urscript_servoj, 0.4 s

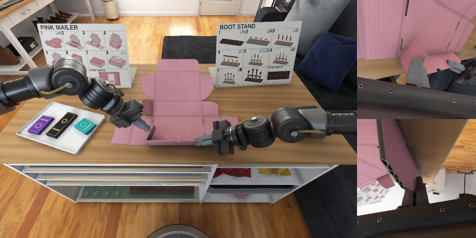R joints 77 46 -108 121 -15 -10 48, 455 -75 55, 20 79 -58, -95 0 -32, 3. L joints 79 41 -84 108 -59 6 -23, 499 119 83, 0 -58 -82, 1 -82 58, 0. Torso joints 647. Base. Head 0 50. Camera 127 -1 578, 64 0 -77, 0 -100 0
servoj([1.3519, 0.8058, -1.8902, 2.1125, -0.2629, -0.1683, 0.8310]) # right
rq_move(249) # right
servoj([1.3774, 0.7088, -1.4649, 1.8862, -1.0313, 0.1040, -0.4039]) # left
rq_move(255) # left
set_torso([0.647])
set_base([0.000, 0.000, 0.0000])
set_head([-0.0011, 0.8739])

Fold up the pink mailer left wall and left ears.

servoj([1.3532, 0.8001, -1.8918, 2.1061, -0.2702, -0.1609, 0.8423]) # right
rq_move(255) # right
servoj([1.3750, 0.9261, -1.4268, 2.1049, -1.0050, 0.0457, -0.5282]) # left
set_base([0.000, 0.000, 0.0002])
